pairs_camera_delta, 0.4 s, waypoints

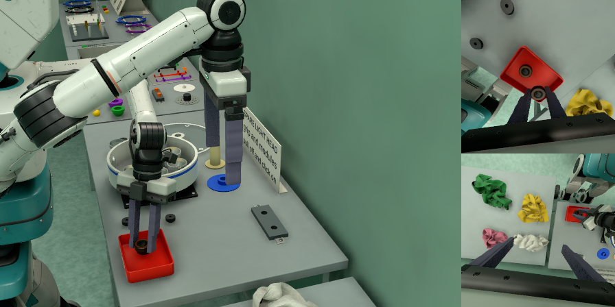R -14 7 972, 0 88 47, -27 -45 85, 128. L -204 210 1302, -10 96 25, 92 19 -35, 36. Camera 866, 0 -88 -47

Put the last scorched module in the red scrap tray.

R: position x=+0 y=+0 z=+0 | L: position x=+2 y=+2 z=+3 rotation rx=+0.2 ry=-1.0 rz=-0.4 grip=-10
